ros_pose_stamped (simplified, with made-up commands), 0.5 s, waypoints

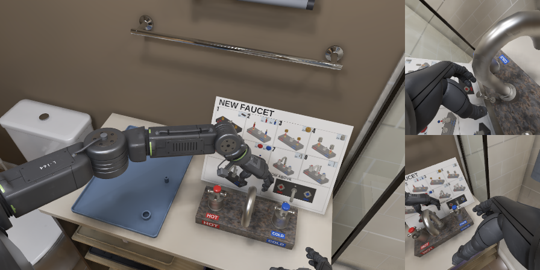R 488 -277 260, 16 74 -65, 92 -35 -18, 81, tips 13 -10 103, 18 89 104, 3 90 105, -11 90 102, -24 88 86. L 666 -72 139, 4 2 -100, -51 86 0, 50, tips 12 -8 104, 20 -70 105, 5 -70 105, -9 -33 55, -18 -33 50. Base. Camera 182 -295 885, 52 46 -72, 67 -74 1
right_pose: {position: {x: 0.4880, y: -0.2765, z: 0.2603}, orientation: {x: -0.770, y: -0.484, z: -0.290, w: 0.298}}
right_gripper: {position: 0.0806}
right_thumb: {thumb_x: 0.0125, thumb_y: -0.0104, thumb_z: 0.1033}
right_index: {index_x: 0.0177, index_y: 0.0890, index_z: 0.1043}
right_middle: {middle_x: 0.0033, middle_y: 0.0896, middle_z: 0.1053}
right_ring: {ring_x: -0.0105, ring_y: 0.0899, ring_z: 0.1022}
right_little: {little_x: -0.0236, little_y: 0.0879, little_z: 0.0857}
left_pose: {position: {x: 0.6662, y: -0.0721, z: 0.1389}, orientation: {x: -0.262, y: 0.965, z: 0.005, w: 0.023}}
left_gripper: {position: 0.0497}
left_thumb: {thumb_x: 0.0121, thumb_y: -0.0079, thumb_z: 0.1045}
left_index: {index_x: 0.0197, index_y: -0.0702, index_z: 0.1054}
left_middle: {middle_x: 0.0051, middle_y: -0.0702, middle_z: 0.1052}
left_ring: {ring_x: -0.0087, ring_y: -0.0335, ring_z: 0.0549}
left_little: {little_x: -0.0181, little_y: -0.0326, little_z: 0.0496}
base: {forward: 0.0000, left: 0.0000, turn_left: 0.000}

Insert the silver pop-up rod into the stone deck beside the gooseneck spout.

right_pose: {position: {x: 0.4878, y: -0.2766, z: 0.2603}, orientation: {x: -0.770, y: -0.484, z: -0.290, w: 0.297}}
left_pose: {position: {x: 0.6392, y: -0.0329, z: 0.2426}, orientation: {x: -0.262, y: 0.965, z: 0.005, w: 0.023}}
left_thumb: {thumb_x: 0.0121, thumb_y: -0.0073, thumb_z: 0.1044}
left_index: {index_x: 0.0198, index_y: -0.0701, index_z: 0.1054}
left_middle: {middle_x: 0.0050, middle_y: -0.0702, middle_z: 0.1051}
left_ring: {ring_x: -0.0087, ring_y: -0.0334, ring_z: 0.0550}
left_little: {little_x: -0.0178, little_y: -0.0326, little_z: 0.0497}
base: {forward: 0.0001, left: -0.0001, turn_left: 0.000}
